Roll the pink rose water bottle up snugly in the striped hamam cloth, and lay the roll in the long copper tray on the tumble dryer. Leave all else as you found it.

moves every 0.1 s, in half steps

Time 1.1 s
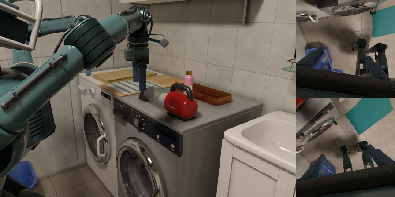C518 R492553445500600499522499403110e469511375 L431559521500600500523500403110e357515524

hold
R500496500 L500496500
R500482500e500484500 L500482500e500484500
R500466500e500466500 L500466500e500466500
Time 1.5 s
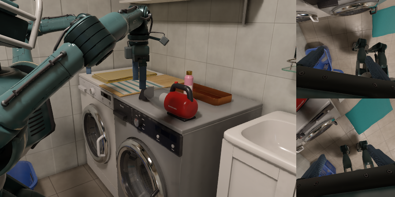C518 R492550445500600499522499403110e469510375 L432556521500600500522500403110e357514524

R500454500e498456501 L500454500e500456500
R500450500e497456503 L500450500e502454499
R500452500e498456501 L500452500e502456499
R500456500e500458500 L500456500e500458500
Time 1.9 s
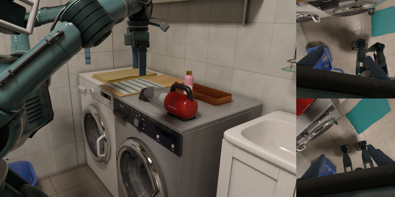C518 R492541445500600500522499402110e469500376 L432546521500600500522500403110e357504523

R500460500e500460500 L500460500e500458500
R500460500e500460500 L500460500e500458500
R500462500e500460500 L500460500e500460500
R500468500e502462499 L500468500e498462501
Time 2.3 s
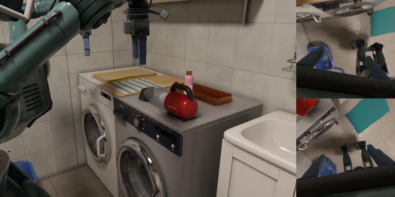C518 R492531445500600499522499402110e469492376 L432536521500600500522500403110e357495523

R500482500e505470496 L500482500e498472504
hold
hold
hold
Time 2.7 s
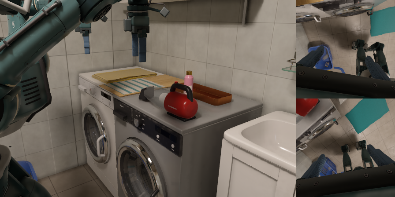C518 R492530445500600499522499402110e469488375 L432535521500600500523500403110e357492524

hold
hold
hold
L500502503499496498500
L501504510495492497500
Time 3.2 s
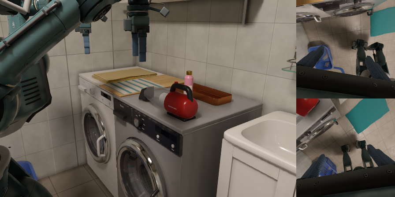C518 R492530445500600499522499403110e469488375 L432535521501600500524500403110e356492524

L499508517492486494500e492528515
L500512521488482492500e489538521
L503516527486478491500e490544522
L507520529484474490500e493552525
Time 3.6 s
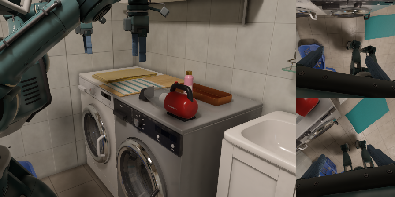C518 R492530445500600499522499403110e469488375 L432538526507599492535490407110e354499528

L510528529479470492500e497562530
L515536529476470494500e502568533
L522542526475470496500e513572533
R500500500 L531546520473470497500e521576532
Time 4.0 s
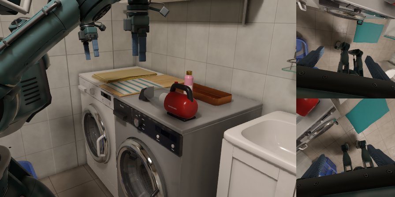C518 R492530446500600499522499403110e469488375 L435545532515596477554473421110e355514534

L543550513473472500500e535578533
L555550505474476504500e550574533
L563550495477478510500e565566531
L572548485479480513500e575558525
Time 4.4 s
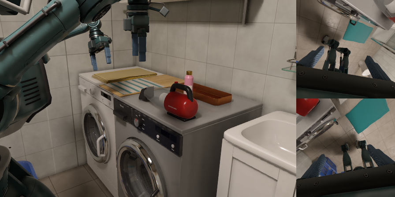C518 R492530445500600499522499403110e469488375 L444555533518591463567461437110e366530541

L579542475485482513500e584548519
Re500496500 L584534468490484516500e591532513
Re498498501 L585524463497488518500e596512506
L588514460504488520500e603498502
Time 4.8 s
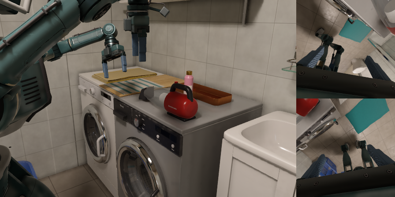C518 R492530446500600499522499403110e469487375 L463564526512589456580465451110e385537544

Re498496501 L583506458510488520500e600484495
Re498500501 L572498463515488517500e589472489
L567488467520486514500e583464483
L560482474525486513500e576456478
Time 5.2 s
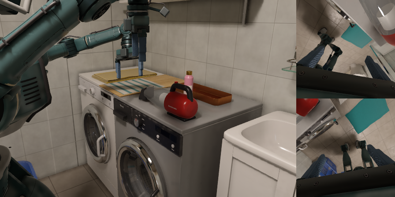C518 R492530446500600499522499403110e469487375 L479564518503594466588482456110e405532541

L554478479525486510500e564452476
L545476487527486506500e550448475
L537474491525486504500e541450474
L530472495524486503500e534456475
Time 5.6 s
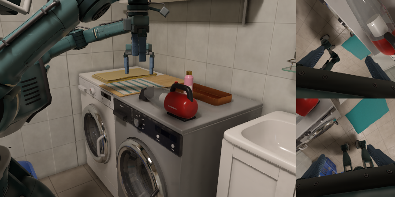C518 R492530445500600499522499403110e469487375 L489560515500599483593494463110e417521536

L524474497520486501500e524462479
L518476500518490500500e518468481
L514482501513492499500e514478485
L508490501507496499500e506486492
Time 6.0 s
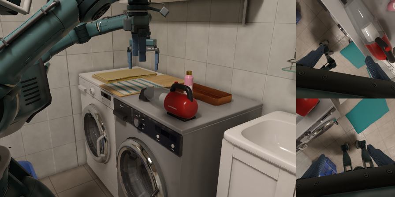C518 R492530445500600499522499403110e469487375 L494554514500600499596500471110e422514531

L503496500503498500500
hold
hold
hold
R501500502
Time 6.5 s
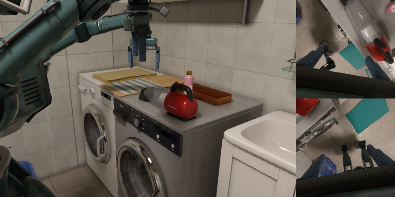C518 R492530445500600499522499403110e469487375 L494553514500600500596500472110e422513531

R505502503500498497500
R514504504502498493500
R522506507504496489500
R532508509504492483500
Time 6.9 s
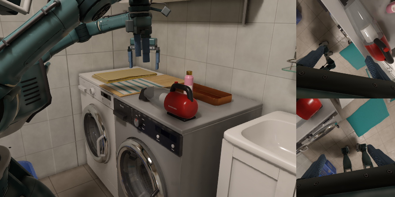C518 R494531446505600501524500403110e469488376 L494553514500600500596500472110e422513531

R540508512504490478500
R547506514506488473500
R554504516505486469500
R563502520505482463500
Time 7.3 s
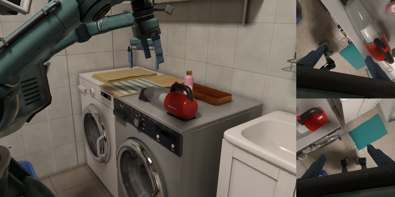C518 R506532450527596506534496406110e469488375 L494553514500600500596500472110e422513531

R568498523504476459500
R572492524501472456500
R572486527500468452500
R572480533498462449500
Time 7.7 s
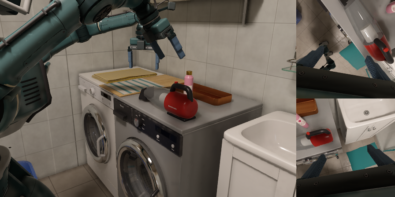C518 R522530455555582515550482416110e470488375 L494553514500600500596500472110e422513531

R567470537494458444500e497494497
R563464541490452440500e496492495
R549458547485448438500
R538456549481444436500
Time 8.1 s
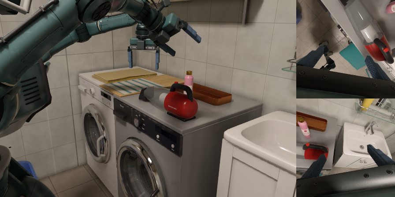C518 R533523463575559530562454437110e469488375 L494553514500600500596500472110e422513531

R525454553477440435500
R509454553473438433500
R494456551469436431500
R482462546465434430500
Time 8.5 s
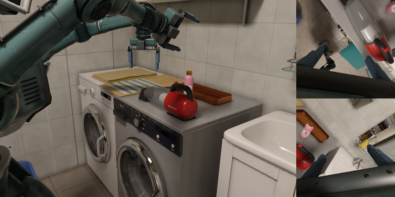C518 R535512476575527561544412484110e470487372 L494553514500600500596500472110e422513531

R472470535463436431500
R468480521462436430500e503496470
R464490508459438429500
R462502491455440431500
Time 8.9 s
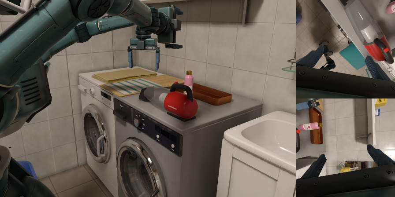C518 R528509479551517584492403524110e471487366 L494553514500600500596500472110e422513531

R463514474452440430500
R469530456450442432500
R478546439447446434500e508504448
R487560421443448438500e505504448
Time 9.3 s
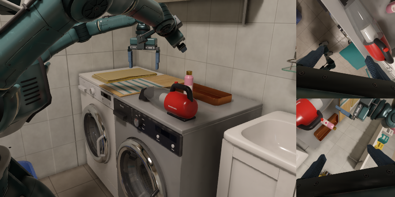C518 R522517469525534591435436542110e472487356 L494553514500600500596500472110e422513531

R498572403439450439500e502504448
R507578387438452445500e500506449
R515582372435456451500e499506450
R525580358432460456500e497508452
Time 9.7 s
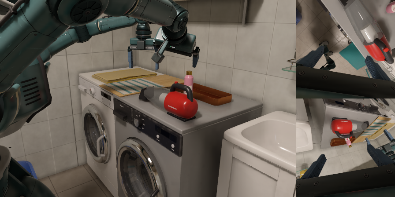C518 R524534443516566573406487532110e472488344 L494553514500600500596500472110e422513531

R531576347429462461500e497508454
R536568338428466467500e496508456
R538558331428470473500e494508457
R536544329430474479500e494510460
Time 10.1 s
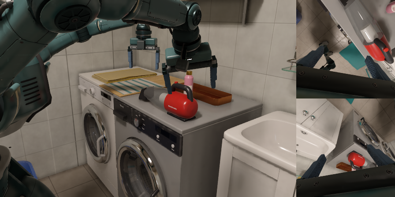C518 R530546412520590540402518509110e471490334 L494553514500600500596500472110e422513531

R533532329433478484500e494510463
R529520330434482489500e492510464
R524508337437486492500e492510467
R520498347439490495500e493510471
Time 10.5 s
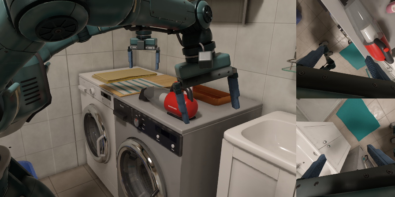C518 R536551376525597497404525484110e469492325 L494553514500600500596500472110e422513531

R513490358443494499500e493510474
R507484369448498501500e493512474
R502480381453500501500e493510477
R498478395457502503500e493508480
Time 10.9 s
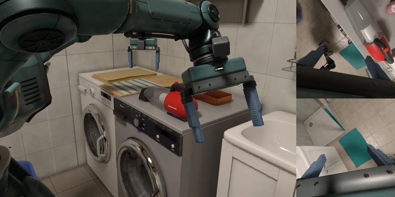C518 R537548344525587458405514473110e467495319 L494553514500600500596500472110e422513531

R494476409463502503500e494508481
R492478422467504505500e494508484
R493478434473504505500e495506488
R492480448477504504500e496504490
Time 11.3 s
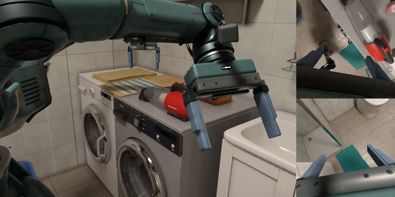C518 R535543328520576438404504473110e466497315 L494553514500600500596500472110e422513531

R493484458483504502500e496504490
R493490468487504501500e496504493
R496492480491502502500e499504496
hold
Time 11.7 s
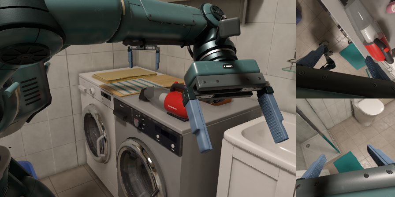C518 R534541322518571432403500475110e465498313 L494553514500600500596500472110e422513531

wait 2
R500500500
hold
B501502502
B503505506
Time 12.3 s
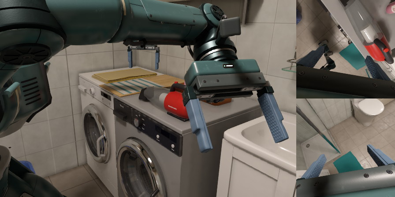C518 R534541322518571432403500475110e465498314 L494553515500600500596500472110e422513531

B506508512
B509512517
B512516522
B514519526
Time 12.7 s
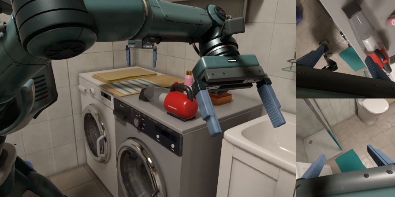C518 R542541337522571433405500469110e472498323 L491553527500600500597500478110e419513538

B516523531
B517525534
B519528539
B521531542
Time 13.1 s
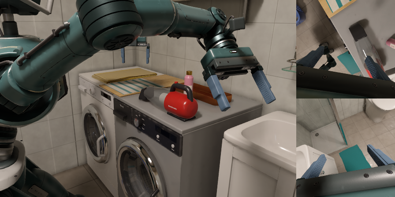C518 R553541368529571436409500459110e485498344 L482553551500600500599500489110e410513553

B523534545
L500502503 B524535547
B525536550
B526538552
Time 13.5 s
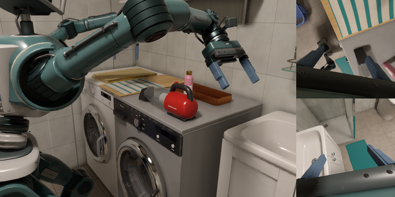C518 R564541410538571441416500446110e499498376 L466553581500600500600500503110e395513572

B527540553
R498500501499500498500 B527541554
B527541554
B527541555
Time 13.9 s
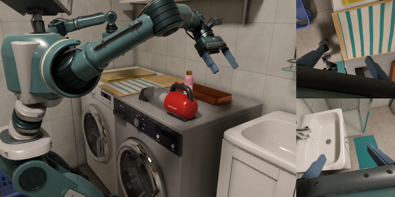C518 R567541459547571447425500433110e509498415 L444553612500600500598500519110e375513591

B526539554
B526538553
B525538551
B525537549
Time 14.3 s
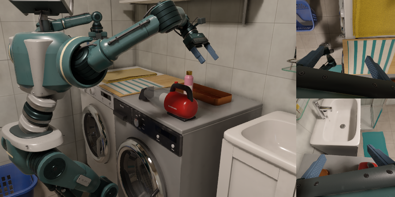C518 R564541506555571455437500423110e513498454 L417553637500600500594500535110e352513606

B524535546
B522532544
R502500499 B520529540
B518527537
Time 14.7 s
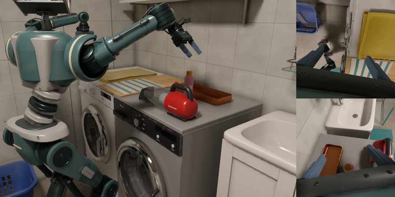C518 R555541544560570463447500415110e512498487 L393553655500600500589500546110e332513616

B517524533
B515521529
B513518525
B510514520
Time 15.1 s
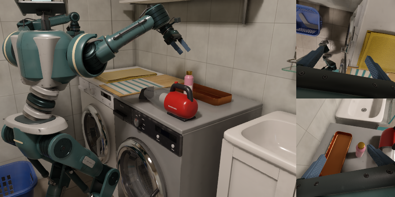C518 R547541567563570468455500411110e508498508 L376553665500600500584500554110e317513621

B508511515
B505507509
B502503504
hold
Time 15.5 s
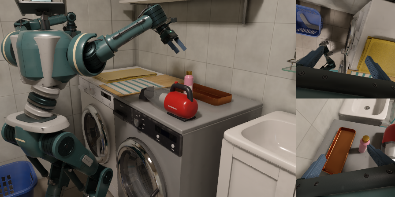C518 R544541574564570469457500410110e506498516 L371553667500600500583500556110e312513623

hold
hold
hold
R498518491497508497500
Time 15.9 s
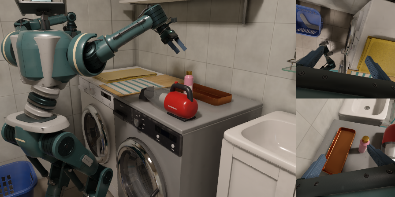C518 R544541573564570469456500410110e506498515 L371553667500600500583500556110e312513623

R494540481495518494500
R492558473493526492500
R489566470494530490500
R488572465492532488500
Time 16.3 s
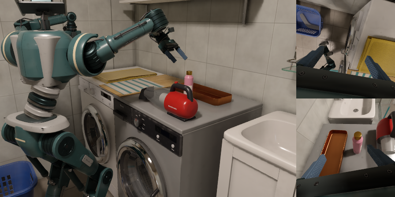C518 R542554567561564453439500421110e508502519 L371553667500600500583500556110e312513623

R489572467491532489500
R494570466492530491500
R501568462493528492489
R511564461496518495500
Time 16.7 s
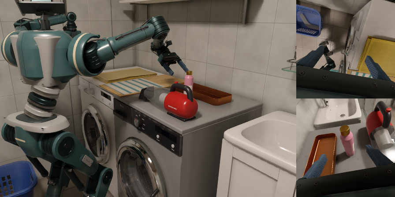C518 R541569560553557437424500435100e509509524 L371553667500600500583500556110e312513623

R521558463499506498490
R520542472500500500500
R517528480
R509514489
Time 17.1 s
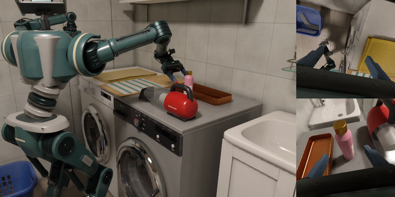C518 R545578554552557437423500436095e512513521 L371553667500600500583500556110e312513623

hold
hold
hold
R508510491500500500493
R516522478500500500483
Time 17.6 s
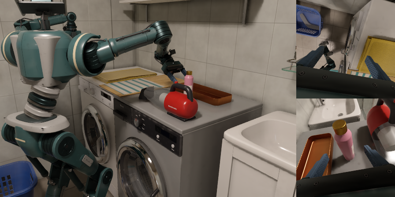C518 R546578553552557437423500436090e512514520 L371553667500600500583500556110e312513623

R520532469e515526471
R523534466500500500486e516534467
R523530469e512526471
R521524476500500500491e509522476
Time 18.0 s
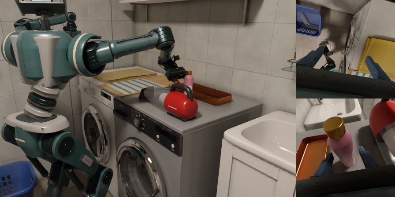C518 R551585546552557437423500436067e515520514 L371553667500600500583500556110e312513623

R517518480e509524476
R514514482
R508508491
R503504497
